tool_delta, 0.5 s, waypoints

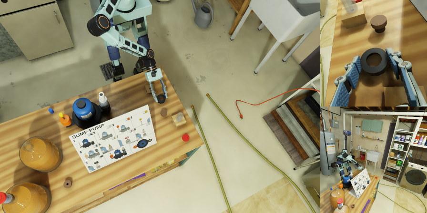R 113 1362 674, 35 60 -72, -90 0 -43, 56. Base. Camera 1388, 7 91 41, 100 -8 0

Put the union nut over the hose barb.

R538518471499500501490 B500500500
